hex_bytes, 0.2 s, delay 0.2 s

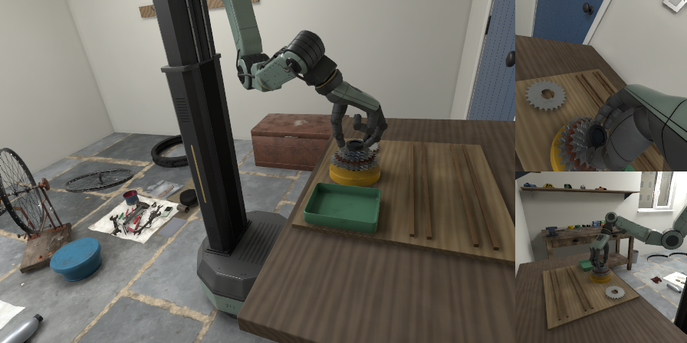R 211 335 728, 0 100 2, 100 0 1, 47, tips 20 22 149, 31 89 151, 8 88 150, -14 51 69. Base. Camera 1298, -6 48 88, 99 12 0

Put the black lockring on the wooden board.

8008027FF807800B769B780080080080080080080D808801800803815800800800
